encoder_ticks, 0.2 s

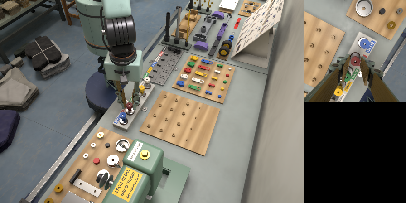R joints 51 44 113 0 23 19, 473 -550 864, 0 0 -100, -94 -34 0, 32. Torso joints 149. Base. Camera 817 -1062 1590, -27 59 -76, 91 42 0
2631,2543,3338,2052,2309,2261,32,149,0,0,2048

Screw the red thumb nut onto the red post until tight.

2631,2543,3338,2053,2310,2033,33,149,0,0,2048
